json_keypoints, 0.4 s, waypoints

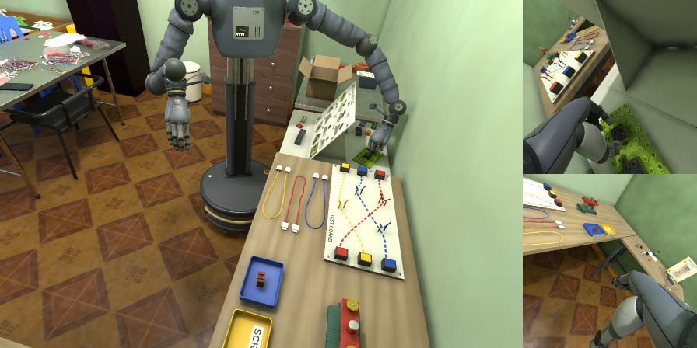R 497 -269 261, 0 0 -100, 100 0 0, 96, tips 15 -12 123, 21 106 124, 4 106 125, -13 107 122, -28 104 102. L 379 569 52, -5 5 -100, -63 78 7, 18, tips 15 -24 124, 15 -70 125, 7 -44 74, -10 -41 66, -21 -38 59. Base. Camera 1345 -195 845, -72 18 -67, 18 98 7
{"right": {"points": [496.9, -268.6, 380.8, 438.9, -268.7, 260.8, 554.9, -268.6, 260.8], "thumb": [15.0, -12.0, 123.1], "index": [21.1, 105.6, 124.2], "middle": [4.0, 106.3, 125.3], "ring": [-12.5, 106.7, 121.6], "little": [-28.1, 104.4, 102.2]}, "left": {"points": [385.4, 563.7, 171.9, 367.0, 584.1, 53.5, 391.1, 554.2, 50.8], "thumb": [15.2, -23.5, 124.2], "index": [15.1, -70.2, 125.2], "middle": [6.7, -43.8, 73.9], "ring": [-10.1, -40.6, 65.7], "little": [-21.1, -38.5, 59.1]}, "base": [0.0, 0.0, 0.000]}

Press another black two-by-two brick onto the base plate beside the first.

{"right": {"points": [497.5, -268.5, 380.3, 439.4, -268.6, 260.3, 555.4, -268.5, 260.3]}, "left": {"points": [383.5, 564.3, 171.9, 367.6, 581.2, 53.2, 386.5, 557.8, 51.1], "thumb": [15.2, -29.6, 124.3], "index": [15.2, -63.8, 125.3], "middle": [6.7, -43.9, 74.1], "ring": [-10.2, -40.6, 65.5], "little": [-20.8, -38.4, 58.3]}, "base": [0.0, 0.0, -0.001]}
